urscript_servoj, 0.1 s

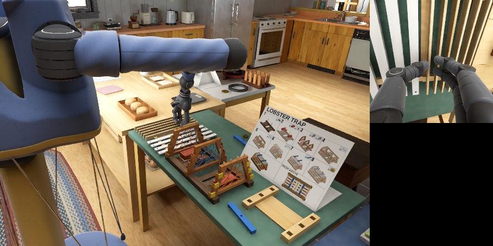R joints 87 4 -110 96 -59 -3 79, 648 223 844, -4 21 -98, -19 96 21, 9, tips 0 -17 177, 15 15 178, -15 15 178. Torso joints 777. Camera 96 -1127 1575, 35 82 -45, 92 -39 1
servoj([1.5267, 0.0767, -1.9176, 1.6672, -1.0252, -0.0502, 1.3761])
rq_move(239)
set_thumb([0.000, -0.017, 0.177])
set_index([0.015, 0.015, 0.178])
set_middle([-0.015, 0.015, 0.178])
set_torso([0.777])

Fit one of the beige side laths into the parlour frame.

servoj([1.5270, 0.0775, -1.9179, 1.6679, -1.0250, -0.0512, 1.3760])
set_index([0.015, 0.015, 0.179])
